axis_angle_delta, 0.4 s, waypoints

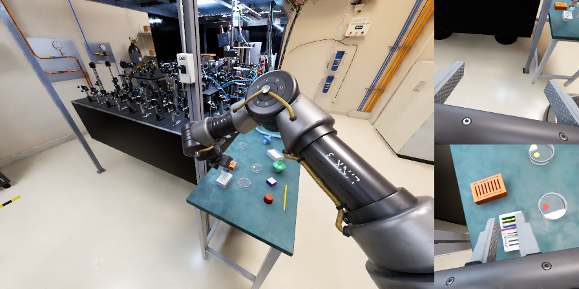R 635 -122 124, 46 -43 -78, -68 -73 0, 24. L 305 552 347, 71 -44 -55, -62 -77 -18, 110. Base. Head -8 34. Camera 138 -13 576, 82 -12 -56, -15 -99 0

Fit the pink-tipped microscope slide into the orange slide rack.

right position: 0.7 -0.2 6.8; rotation: -0.02 -0.09 1.00 6.0; gripper: 2.0
left position: 0.0 0.0 0.0
base: 0.0 0.0 0.0
